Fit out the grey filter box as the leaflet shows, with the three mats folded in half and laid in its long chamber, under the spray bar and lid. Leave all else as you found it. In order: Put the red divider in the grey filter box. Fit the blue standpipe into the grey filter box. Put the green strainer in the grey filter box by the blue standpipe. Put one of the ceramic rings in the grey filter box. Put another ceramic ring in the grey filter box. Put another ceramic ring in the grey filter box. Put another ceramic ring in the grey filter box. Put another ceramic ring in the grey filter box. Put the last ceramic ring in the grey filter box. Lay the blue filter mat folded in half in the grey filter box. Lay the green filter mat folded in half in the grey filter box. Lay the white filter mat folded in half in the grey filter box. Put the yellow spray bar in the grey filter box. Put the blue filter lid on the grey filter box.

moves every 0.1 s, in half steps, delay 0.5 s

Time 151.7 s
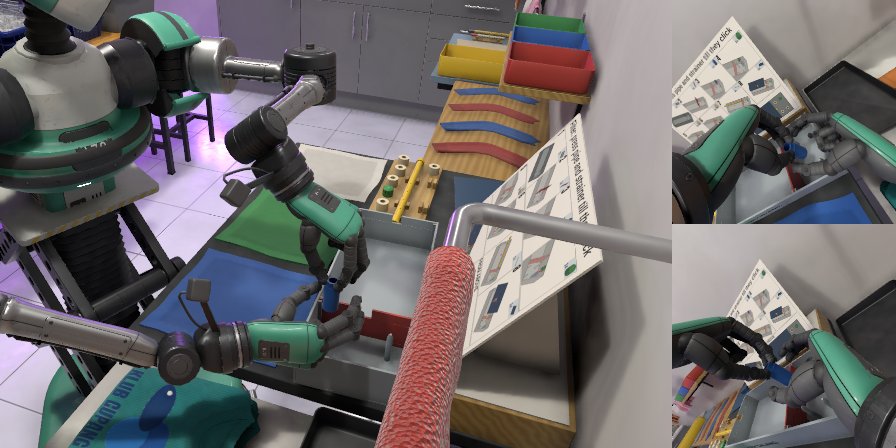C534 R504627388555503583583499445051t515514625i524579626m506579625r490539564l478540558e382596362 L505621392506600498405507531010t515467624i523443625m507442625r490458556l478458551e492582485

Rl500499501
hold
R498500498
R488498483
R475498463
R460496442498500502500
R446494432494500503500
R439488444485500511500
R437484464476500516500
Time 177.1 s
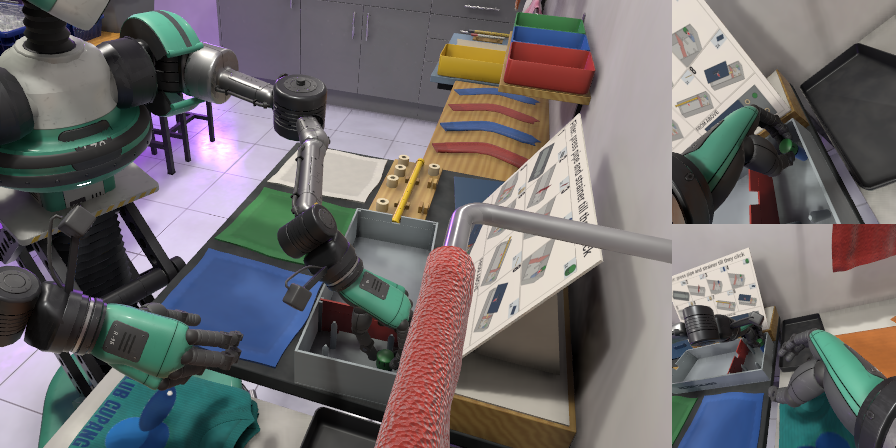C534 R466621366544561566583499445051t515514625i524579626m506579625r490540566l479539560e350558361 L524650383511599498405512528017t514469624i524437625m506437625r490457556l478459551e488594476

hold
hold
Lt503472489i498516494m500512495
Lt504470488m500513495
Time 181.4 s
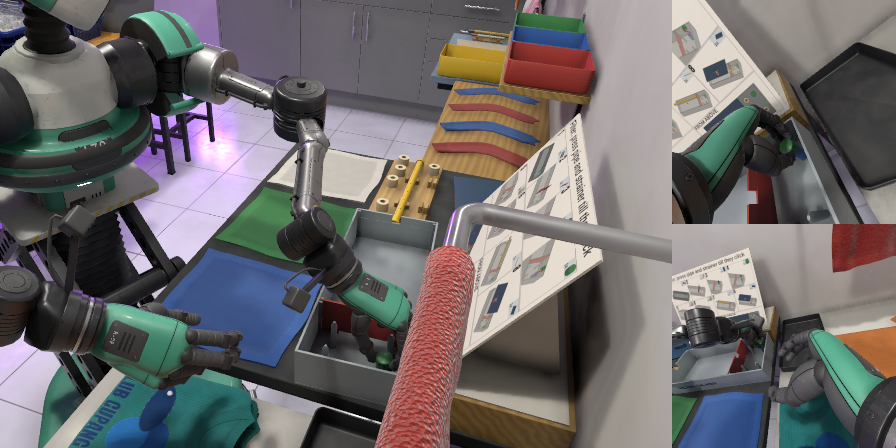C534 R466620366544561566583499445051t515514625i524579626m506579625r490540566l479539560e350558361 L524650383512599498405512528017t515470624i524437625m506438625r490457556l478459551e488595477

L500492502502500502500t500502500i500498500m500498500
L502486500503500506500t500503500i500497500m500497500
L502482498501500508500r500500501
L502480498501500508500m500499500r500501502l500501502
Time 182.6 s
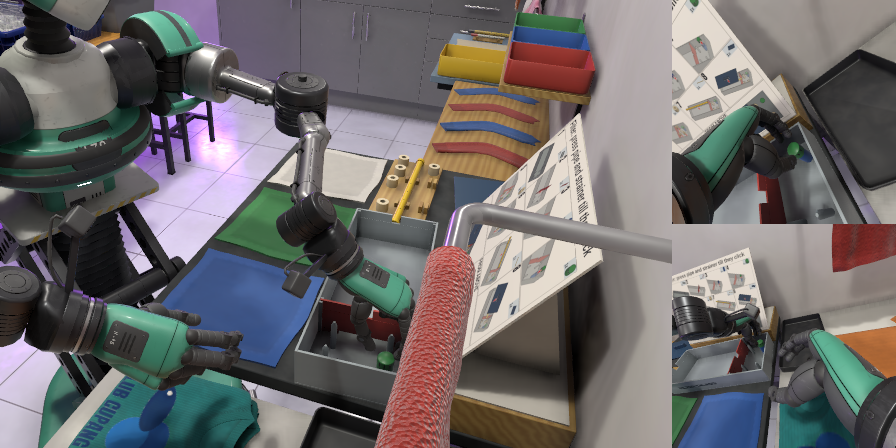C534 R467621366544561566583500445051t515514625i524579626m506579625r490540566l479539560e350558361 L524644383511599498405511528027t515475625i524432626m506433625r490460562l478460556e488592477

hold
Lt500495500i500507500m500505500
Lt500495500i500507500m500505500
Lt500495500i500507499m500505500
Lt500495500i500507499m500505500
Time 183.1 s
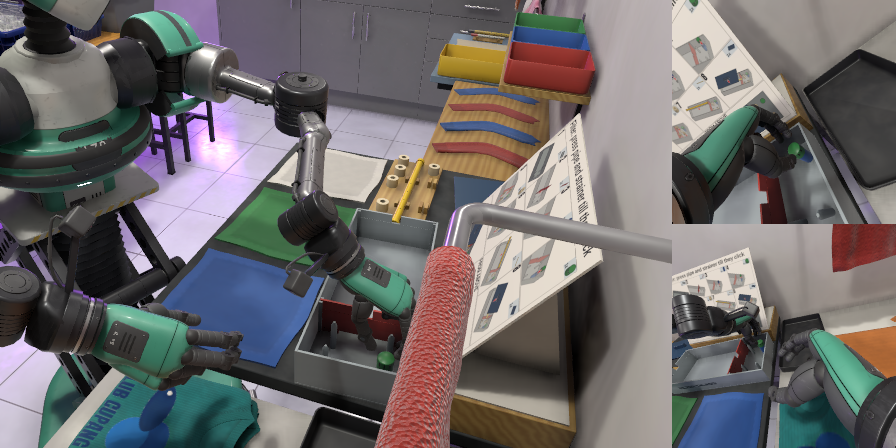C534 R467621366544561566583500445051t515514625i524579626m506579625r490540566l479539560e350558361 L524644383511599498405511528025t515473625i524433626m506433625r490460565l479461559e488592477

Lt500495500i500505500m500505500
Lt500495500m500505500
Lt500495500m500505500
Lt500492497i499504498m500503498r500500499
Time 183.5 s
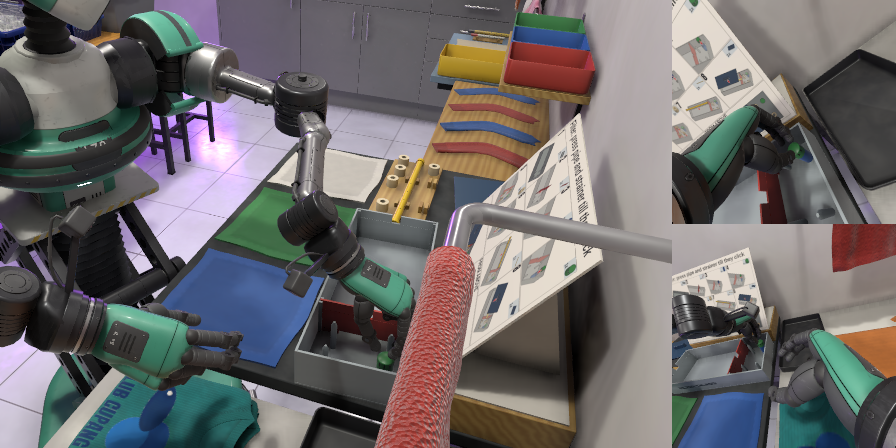C534 R467621366544561566583500445051t515514625i524579626m506579625r490540566l479539560e350558361 L524644383511599498405511528010t515466625i524442626m506440625r490460566l479461559e488592477

Lt501484493i497508496m500507496r500500497l500500498
Lt502482493i497509496m500507496l501500497
L498500500t501492498i499504499m500503499r500500497l501499497
L498502502t501498499i500502499m500501500r500500497l501499498
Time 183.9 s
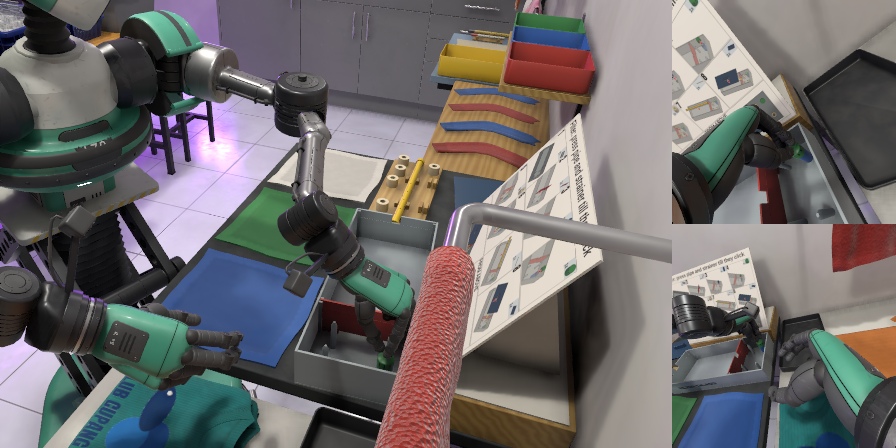C534 R467621366544561566583500445051t515514625i524579626m506579625r490540566l479539560e350558361 L524644383511599498405511528000t515460625i524449626m506446625r490460566l479461559e488592477

L498504502t500499499i499502499m499500500r500500497l500500498
L498504502i499502499r500500497l500500498
L498504502r500499498
L498504502e500494500
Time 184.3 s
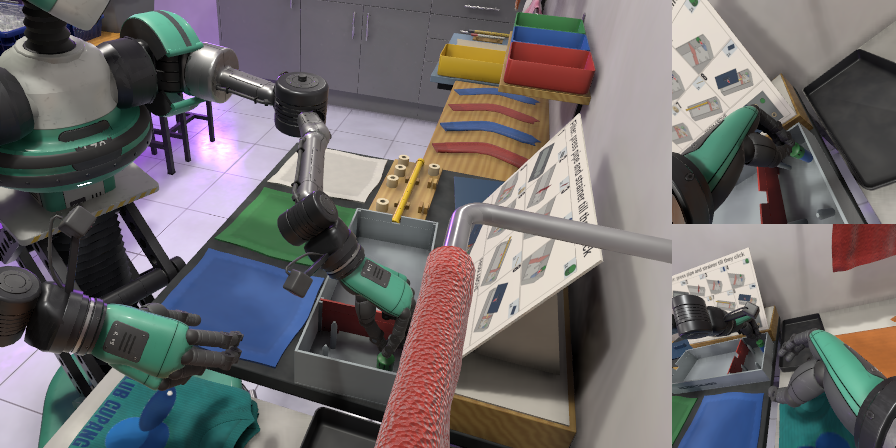C534 R467621366544561566583500445051t515514625i524579626m506579625r490540566l479539560e350558361 L524644383511599498405511528000t515456623i524450625m506449624r490460564l479461558e488592477

L498506500r499499500
L498508500m501501499l500500501
L498510500t501497499r500500501
L500510500
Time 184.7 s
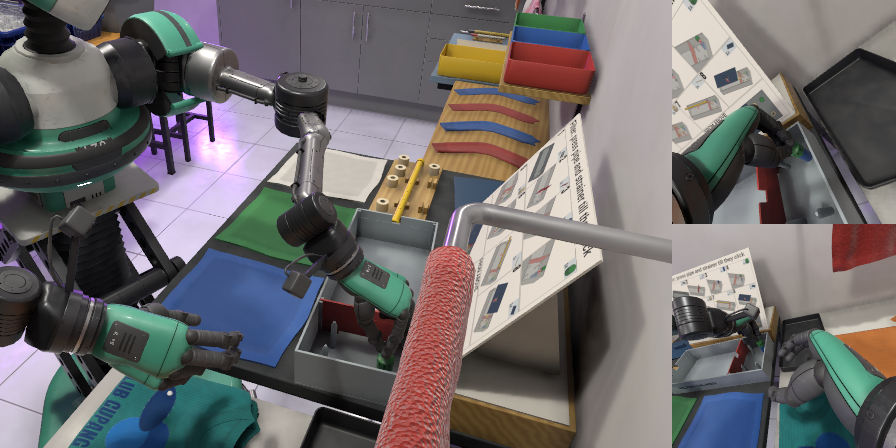C534 R467621366544561566583500445051t515514625i524579626m506579625r490540566l479539560e350558361 L524645384511599498405511528000t515457624i524449625m506448625r490460560l479460555e488593477

L500512500
L500514502
L500518502
L502520504
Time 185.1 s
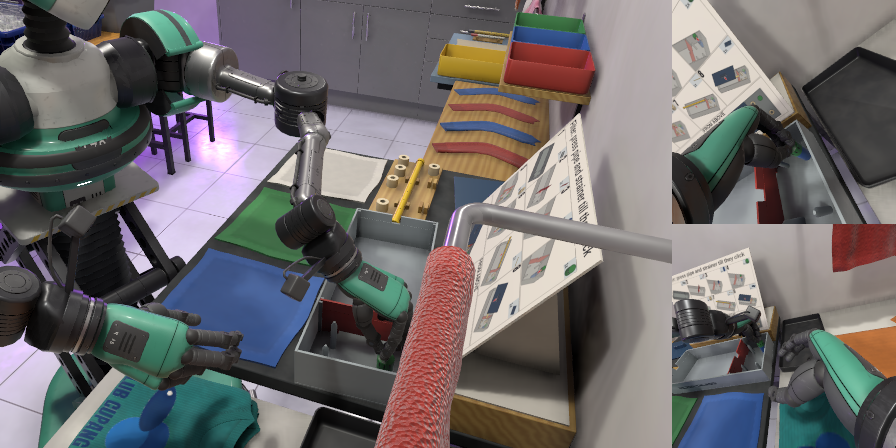C534 R467621366544561566583500445051t515514625i524579626m506579625r490540566l479539560e350558361 L524647384511599498405511528000t515457624i524449625m506448625r490459560l479460554e488592477

L502502500500500500500m500501501
L502500502t502486495i498507497m499505499
L502502502t503476490i496512495m499510496r500499499l500500499
Lt503473487i496514494m499511494r500499498l500499498
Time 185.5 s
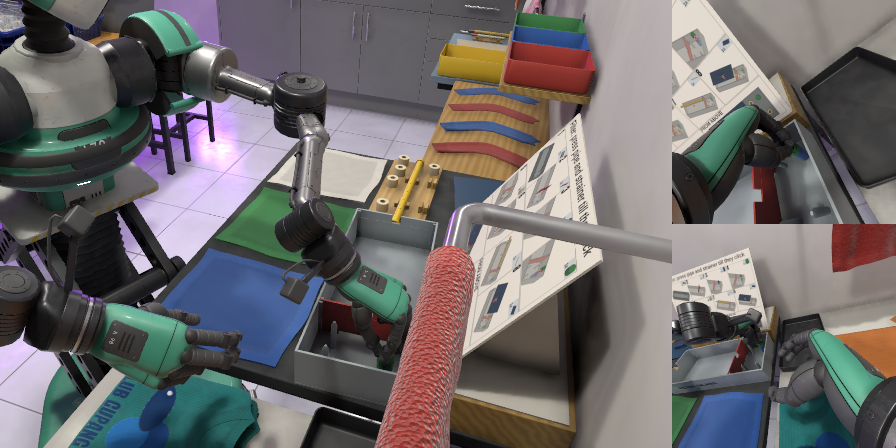C534 R466620366544561566583499445051t515514625i524579626m506579625r490540566l479539560e350558361 L523647383511599497405512528000t515457624i524449625m507449624r490459561l478460555e488593477

Lr500499497
Lt503476488i495513494l500499498
Lt501480490i494508496m497508495r499499498
L502504502502500502500t502479490i495510495m497509495
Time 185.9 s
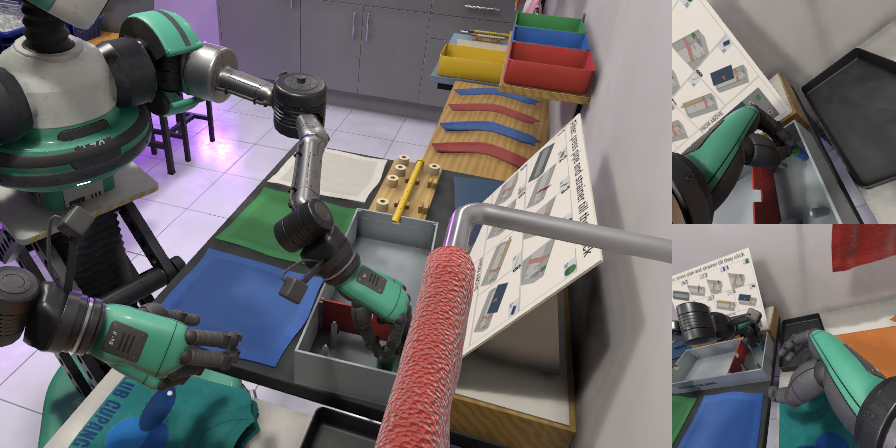C534 R467621366544561566583500445051t515514625i524579626m506579625r490540566l479539560e350558361 L524647383512599497405512528000t515456623i524450625m506450624r490459561l478460555e488593477

L502508504t503476488i497514493m498510494l501500499
L502510504r500500499
L500512502i495512494l500500499
L502516500t502479489i494509496
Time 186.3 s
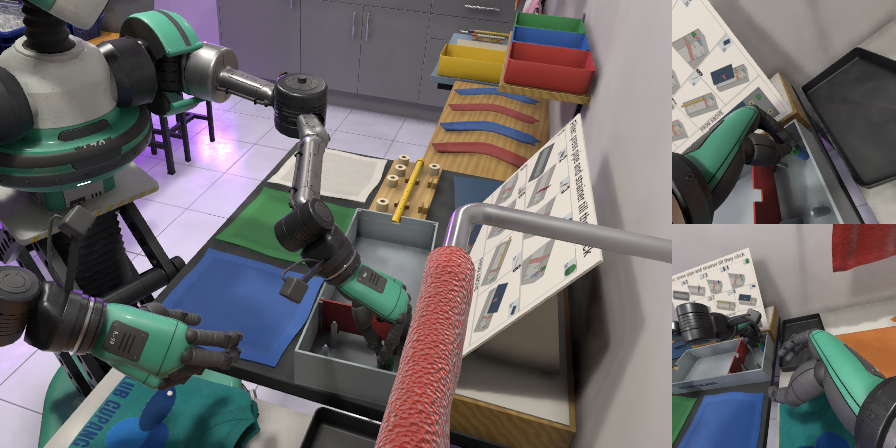C534 R466621366544561566583499445051t515514625i524579626m506579625r490540566l479539560e350558361 L524647383512599497405512528000t517454623i525451625m508450624r490458558l478459553e488593477

L502518500
L502522500
L506524503i495512495
L506524503
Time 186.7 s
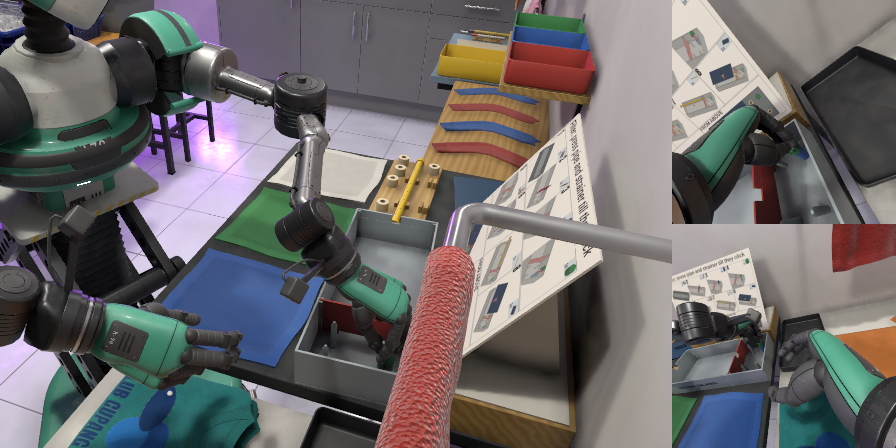C534 R466620366544561566583499445051t515514625i524579626m506579625r490540566l479539560e350558361 L523647384511599497405511528000t516451622i526453624m507450624r490457557l478458551e488593477

hold
L506524503t502481490i494510495m498510495
hold
hold
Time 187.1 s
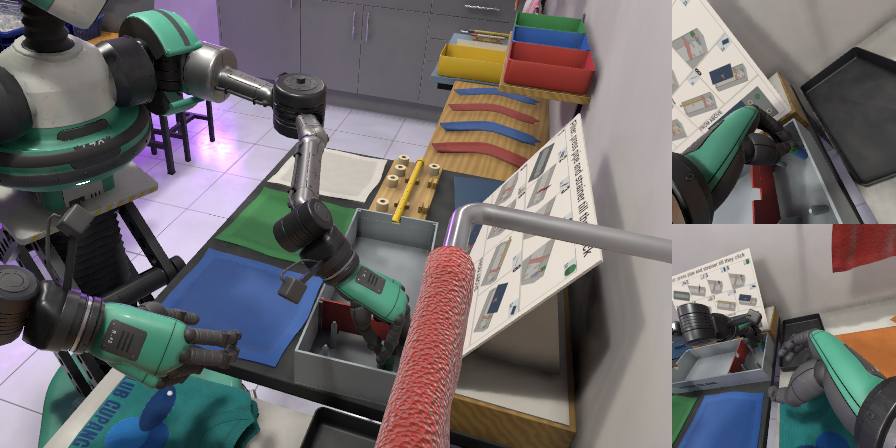C534 R466620366544561566583499445051t515514625i524579626m506579625r490540566l479539560e350558361 L523648383511599497405512528000t516451622i525451625m507450624r490457556l478458551e488594477

L508520505t503480489i496512494
L509512507t503479489i497513494
L509506507m498510494
L509498507
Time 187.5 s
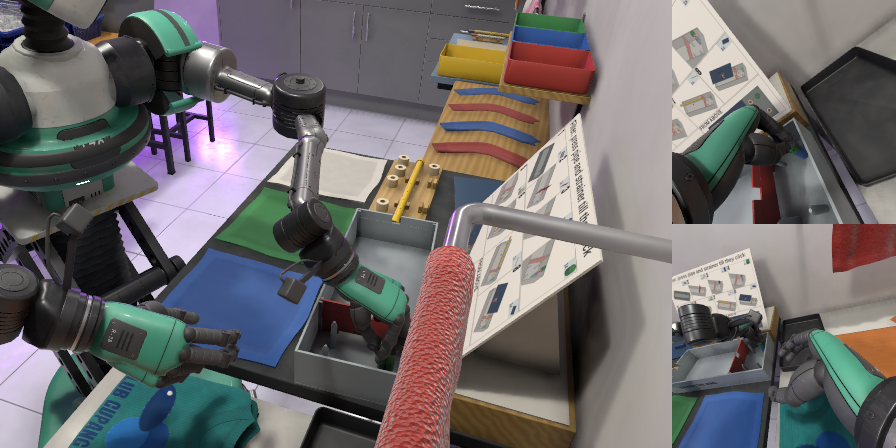C534 R466620366544561566583499445051t515514625i524579626m506579625r490540566l479539560e350558361 L523648383511599497405512528000t516451622i525452625m507450624r490457556l478458551e488594477

L506490503t501482491i495509496m497509495
L506484503i494508496m497509495
L500484500t501484492i494508496m497508495
Lt502480489i495511494m498510494
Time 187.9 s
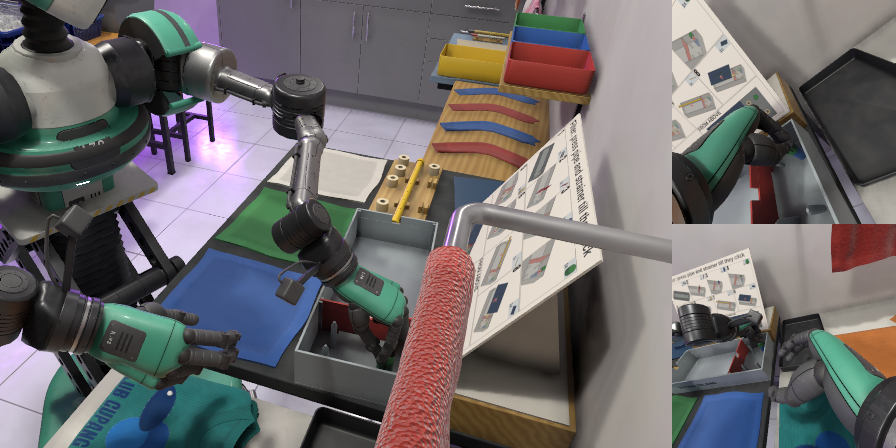C534 R466620366544561566583499445051t515514625i524579626m506579625r490540566l479539560e350558361 L523648383511599497405512529000t515452622i523450625m507450624r490457556l478458551e488594477

hold
Li496511495m500510495
Lt503482490
hold
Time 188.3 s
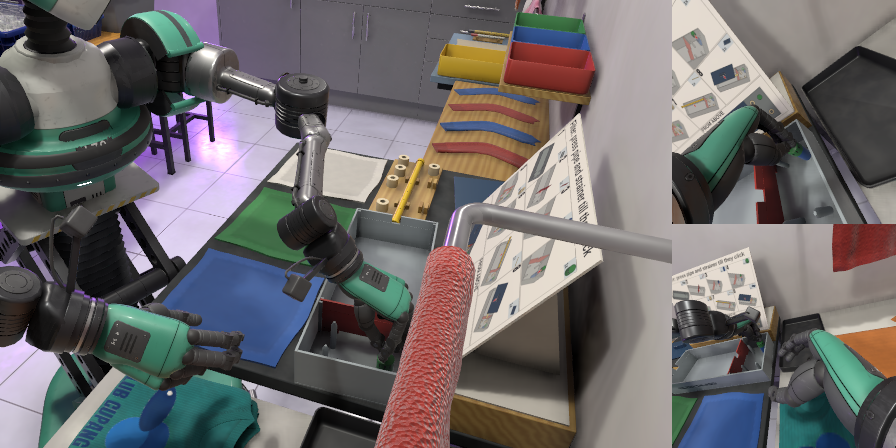C534 R467621366544561566584500445051t515514625i524579626m506579625r490540566l479539560e351558361 L524646384511599498405511528000t516451622i525452625m507450624r490457556l478458551e488593478

L500500500500498498500t503486493i497508496m501507496r500499499
L500500500498496496500t501496497i500501499m501501498r500500501l501501501
L498502500499492494500t499514501i502489501m500489501r500502506l500501503
L498502502499490492500t498525503i501481503m500482503r500501506l501502507
L498502500499490492500t498525503i501482502m500483503r500501504l501501504
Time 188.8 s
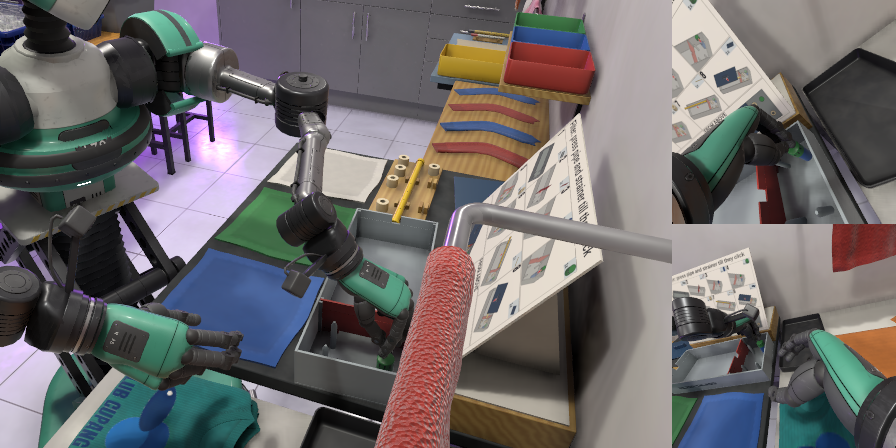C534 R467621366544561566583500445051t515514625i524579626m506579625r490540566l479539560e350558361 L524645384511599498405511528000t515449621i524452624m504451623r490457556l478458551e488593478

L498502500499492492500t499515502r500500502
L498502500499490492500i499497499r500500502l500500502
L498502500499490492500m501500500r500500502
L498502500499490492500i498500500r500500502
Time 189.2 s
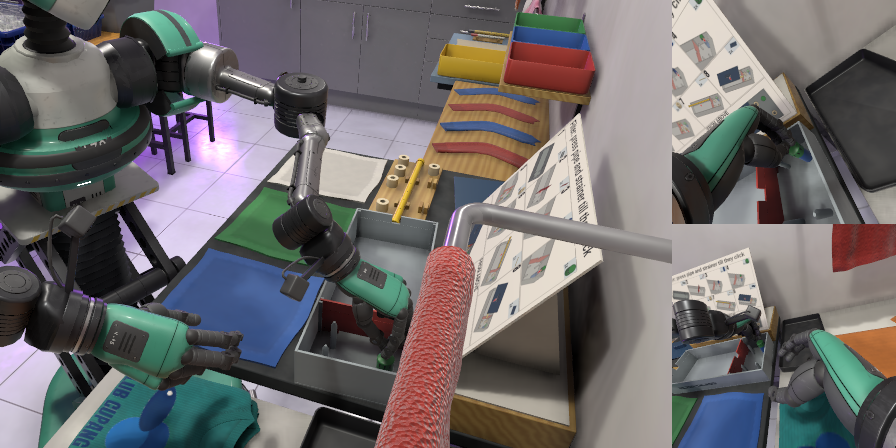C534 R467621366544561566583500445051t515514625i524579626m506579625r490540566l479539560e350558361 L524645384514599497404514524000t515453620i526446625m505446623r490459560l478459553e488593477

L498502500499490494500t501500500i499500500l500500501
L500500502499492494500t501499501r500501501
L500500500498496496500r500501501l501500501
L498500500r500501501
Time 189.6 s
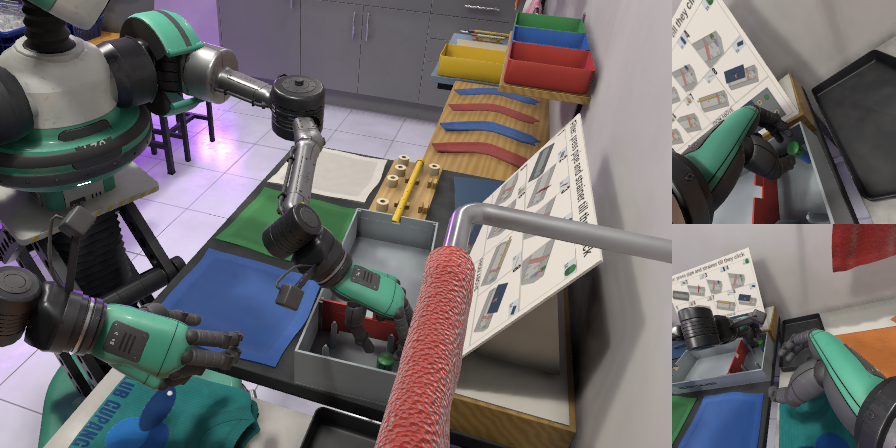C534 R467621366544561566583500445051t515514625i524579626m506579625r490540566l479539560e350558361 L524646384520598498404520518027t514474624i526432626m505432626r490459563l478461558e487593475

hold
hold
hold
L500504500
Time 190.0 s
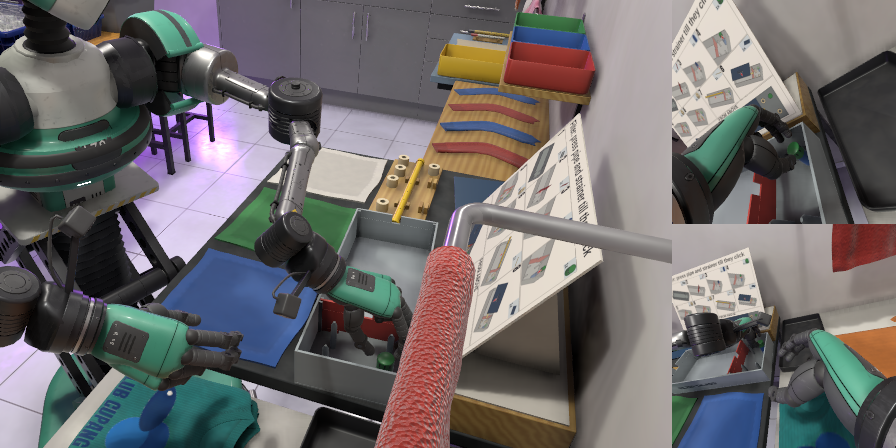C534 R467621366544561566583500445051t515514625i524579626m506579625r490540566l479539560e350558361 L524646384525597498404525512027t514474624i524432626m506432626r490459565l478461559e486594473

L500508500
L500510500e498498498
L500510502
L500508500
L500510500
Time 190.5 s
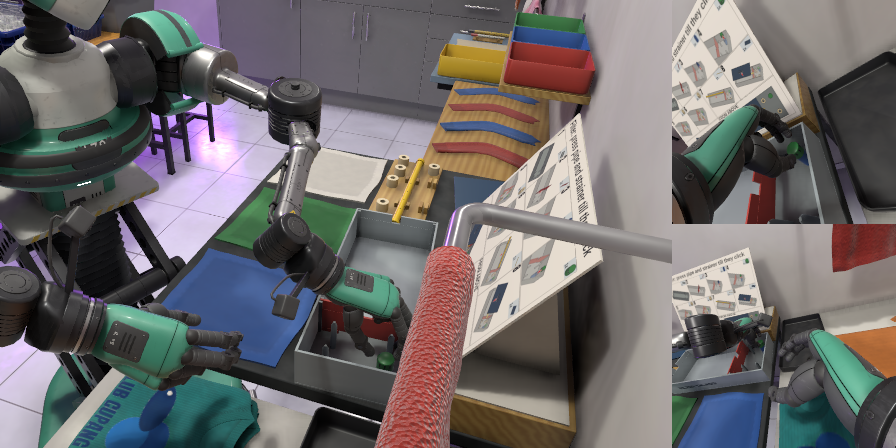C534 R467621366544561566583500445051t515514625i524579626m506579625r490540566l479539560e350558361 L524646384525597498404525511026t514473625i524432626m506432626r490460566l479461559e486594473

L500508500
L500510502
L500510502
L500508500
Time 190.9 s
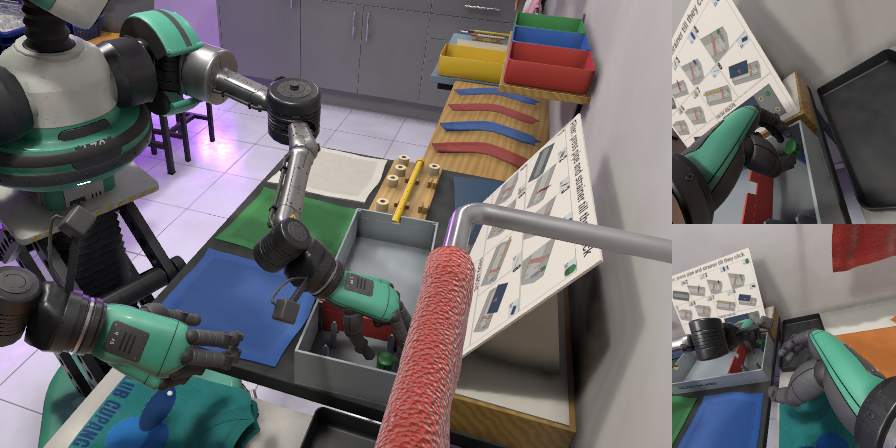C534 R467621366544561566583500445051t515514625i524579626m506579625r490540566l479539560e350558361 L524648384525597498404525511026t514473625i524432626m506432626r490460566l479461559e485594473

L500504500
Li499501500
hold
hold
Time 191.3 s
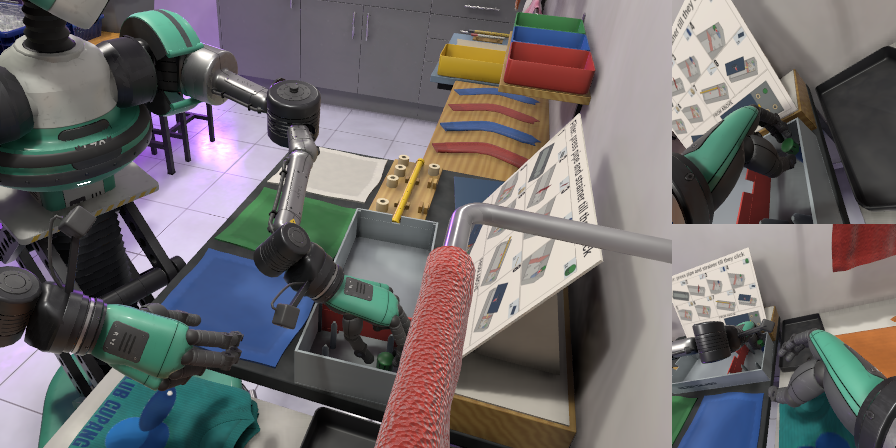C534 R467621366544561566583500445051t515514625i524579626m506579625r490540566l479539560e350558361 L524650384525597498404525511026t514473625i524432626m506432626r490460566l479461559e485595472

Lt501496500i500502500m500504500
Lt501494500m500506500
Li500502499m500501499
Lt500497500
Lt500496499i500505499m500505499
Lt501492497i499508498m500508498r500500497l500500497
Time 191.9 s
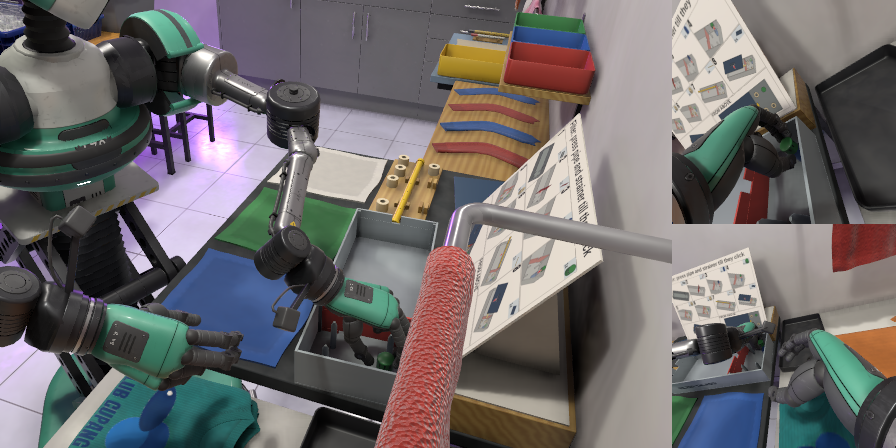C534 R467621366544561566583500445051t515514625i524579626m506579625r490540566l479539560e350558361 L524651384525597498404525511026t514473625i524432626m506432626r490460566l479461559e485596472

Lt501493498i499507499m500507498
L498500500r500500497
Lt500492498r500500497l501499498
Lt501491497i499506498m500506498l501499498
Lt501490497i499507498r500500497l500499498
Lr500499497l500500498
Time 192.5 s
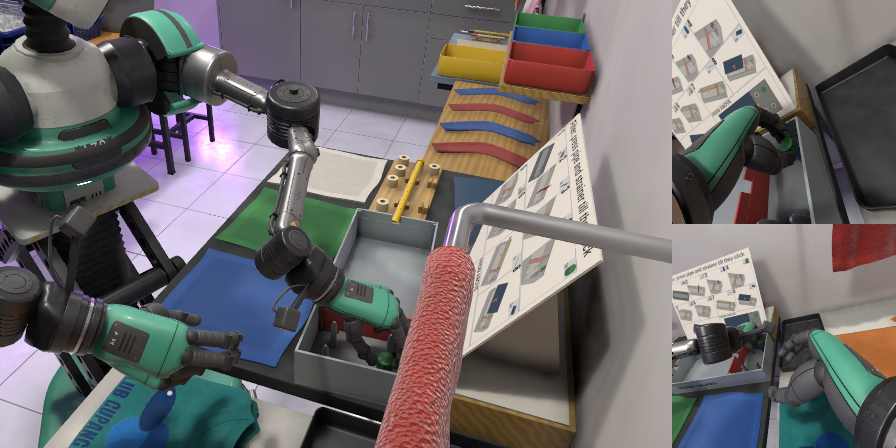C534 R467621366544561566583500445051t515514625i524579626m506579625r490540566l479539560e350558361 L524651384525597498404525511019t515469624i524434626m506435626r490460564l479461558e485596472

Ll500500498
Lr500499498l500499498
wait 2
L498498500r500499499l500499499
L498494500
L498492500
L498492500r499499499
hold
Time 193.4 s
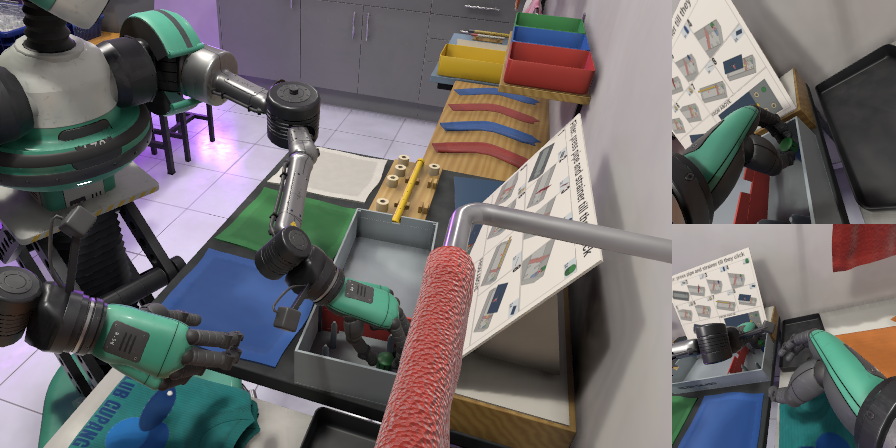C534 R467621366544561566583500445051t515514625i524579626m506579625r490540566l479539560e350558361 L524651384525597498404525511019t515468624i524434626m506435626r490459557l478458552e485596472

hold
L498492500
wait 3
L498498502
L498502502
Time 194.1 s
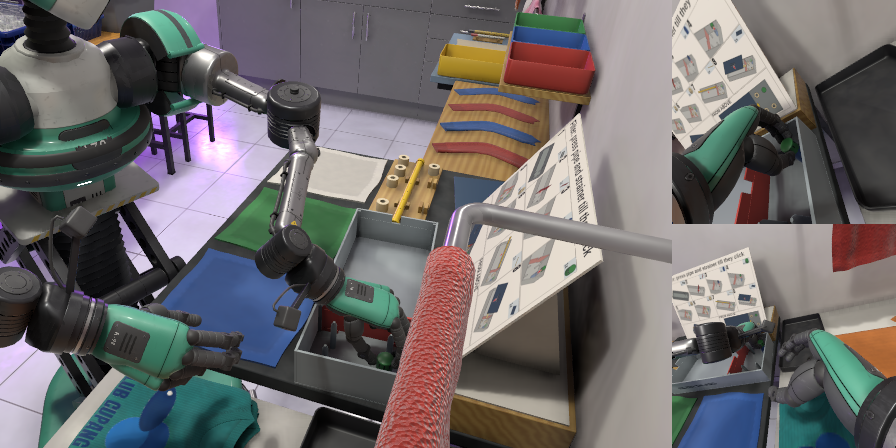C534 R467621366544561566583500445051t515514625i524579626m506579625r490540566l479539560e350558361 L524651384525597498404525511019t515469624i524435626m506435626r490457556l478458551e485596472

hold
Lt501493498i499504499m500504498
Ll501501500
Lr500500501
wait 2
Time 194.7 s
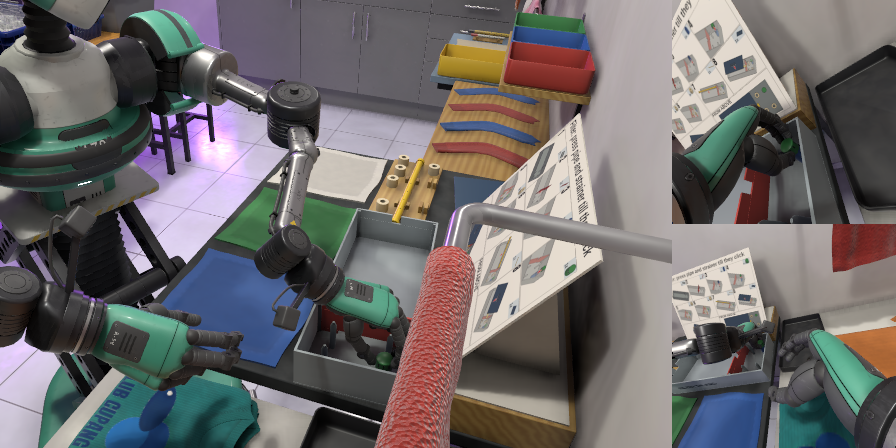C534 R467621366544561566583500445051t515514625i524579626m506579625r490540566l479539560e350558361 L524651384525597498404525511019t515469624i524435626m506435626r490457556l478458551e485596472

hold
L498500502
hold
hold
Lt501494499i499504499m500504499
Lt500498500i500501500m500501500
Lt500501500i500499500m500499500
Lt500502500i500499500m500499500
Lt500502500i500499500m500499500
L500500500t500502500i500499500m500499500
Li500499500
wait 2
L500490500
L500480500
L500472500
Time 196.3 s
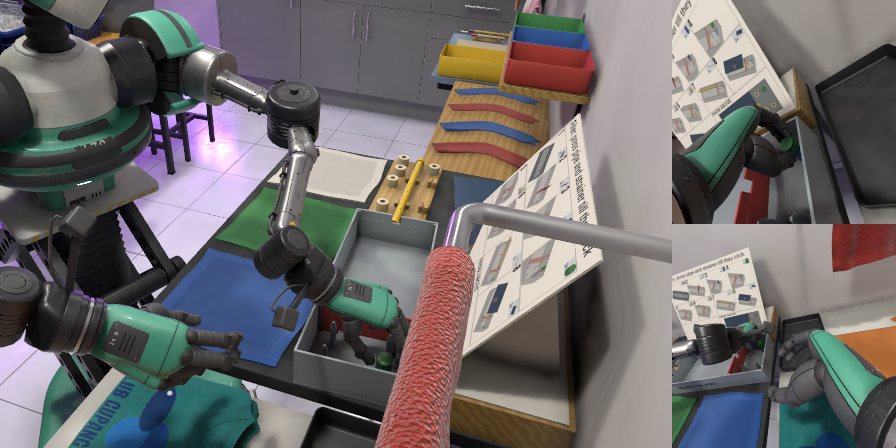C534 R467621366544561566583500445051t515514625i524579626m506579625r490540566l479539560e350558361 L524651384525597498404525511025t515472624i525431626m507432626r490457557l479459551e485596472

L500476502t500501500i499501499m500500499r500500503l500501501
L500484500t500502500r500500504l501502506
Lr500501504
Lr500500503l500501503
Lr500502504l500500502
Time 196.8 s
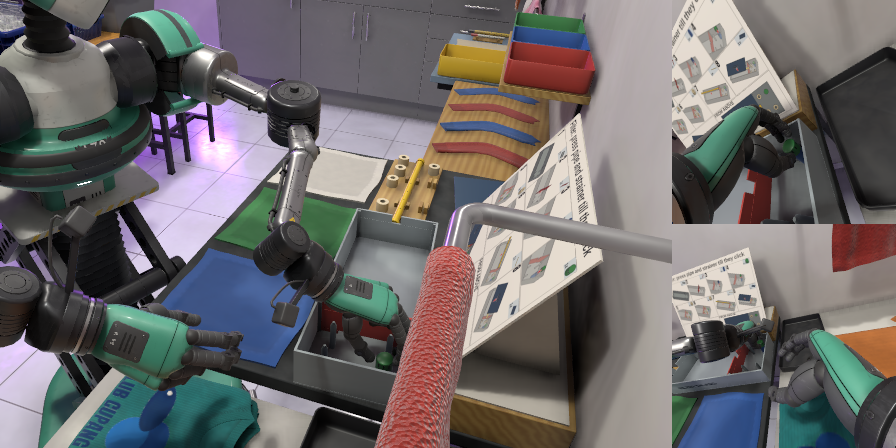C534 R467621366544561566583500445051t515514625i524579626m506579625r490540566l479539560e350558361 L524649384525597498404525511025t515472624i525431626m507432626r490457557l479459551e485595473

Ll500500502
Lr500501503
L500488502t500504500i500497500m500497500l500500502
L497470506
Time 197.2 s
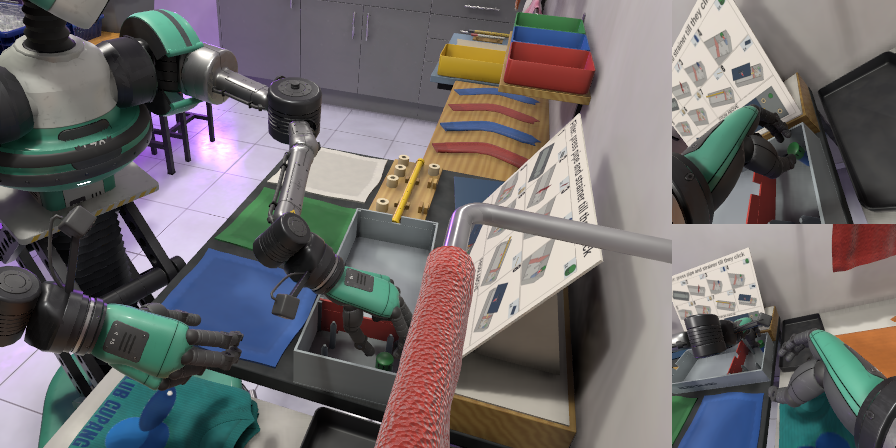C534 R467621366544561566583500445051t515514625i524579626m506579625r490540566l479539560e350558361 L524646384525597498404525511026t515474624i524432625m507432625r490458562l479461557e485594473

L498456520e514474519
L498454540
L501464568
L501482589
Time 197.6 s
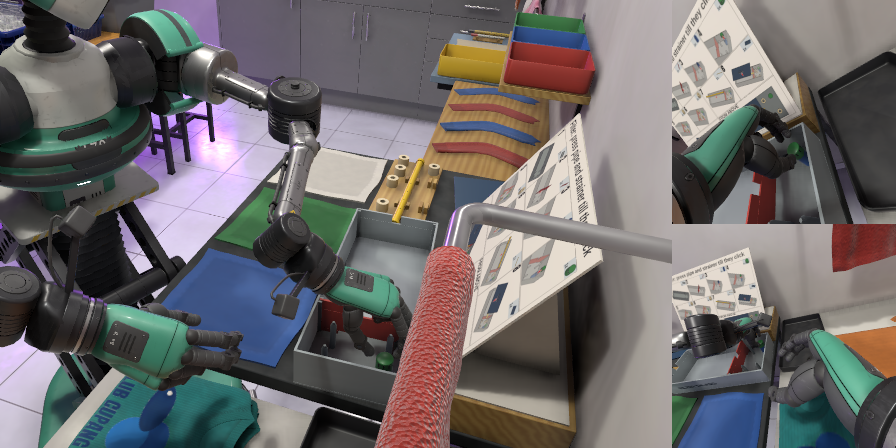C534 R467621366544561566583500445051t515514625i524579626m506579625r490540566l479539560e350558361 L524646384525597498404525511027t515474624i524432625m507432625r490460565l478461559e485594473

L504494603502502502500
L504500605e528492605
L503500607502502502500e520490606
L503500607502502502500e511494608
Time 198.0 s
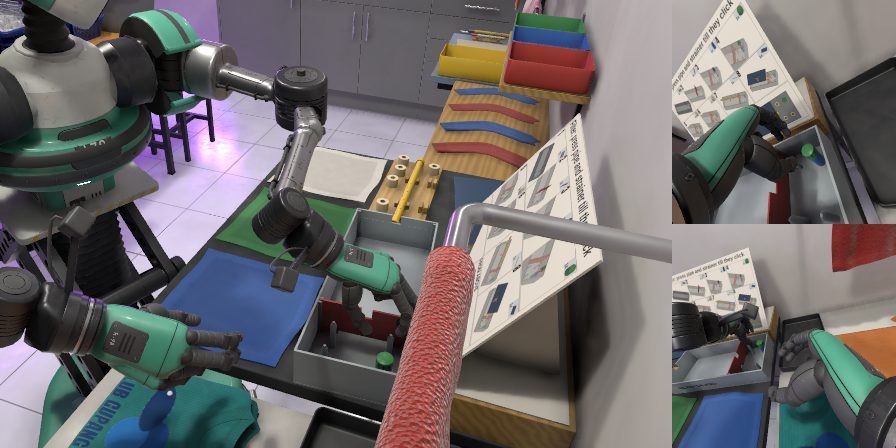C534 R467621366544561566583500445051t515514625i524579626m506579625r490540566l479539560e350558361 L523638389525597497404525511033t515478624i524429625m507429625r490460566l478461560e488590477

L503500607e503496609
L503500607502502502500
L504500605
L504500605500502502500
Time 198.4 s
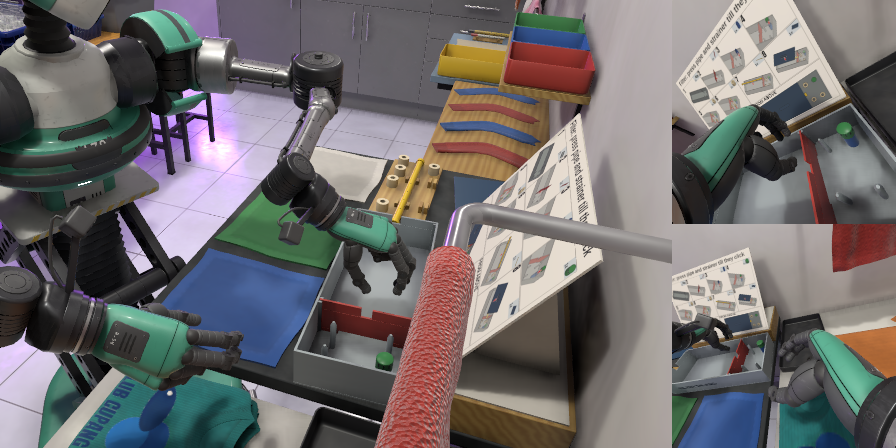C534 R467621366544561566583500445051t515514625i524579626m506579625r490540566l479539560e350558361 L524636412525597497404525513033t515478624i524429625m507429625r490460566l478461560e496588502

L504500605500502502500
L503500607502502502500
L504500605502502502500
L502500605
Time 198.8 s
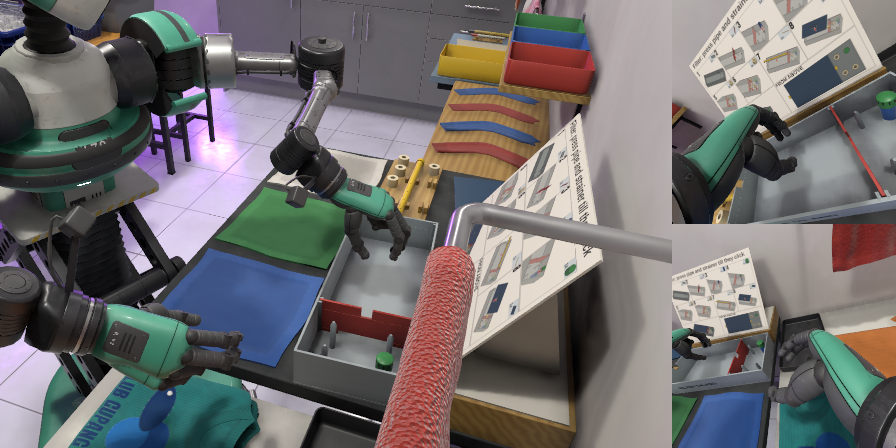C534 R467621366544561566584500445051t515514625i524579626m506579625r490540566l479539560e350558361 L524636431524597497404524514033t515478624i524429625m507429625r490460566l478461560e496587518

L502498605500502502500
L504498605
L504504603500502502500
L506514599
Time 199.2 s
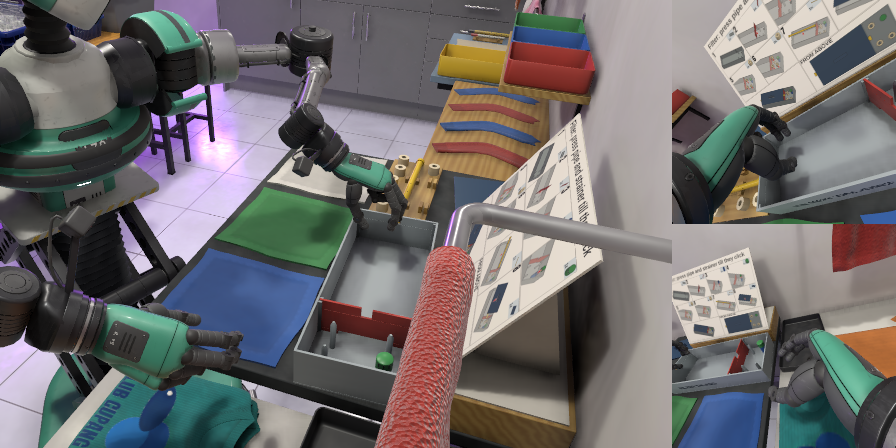C534 R467621366544561566584500445051t515514625i524579626m506579625r490540566l479539560e350558361 L525636452523597497404523516033t515478624i524429625m507429625r490460566l478461560e490588541

L507534587e424502557
L509554569e444506537
L505564547
L504560524
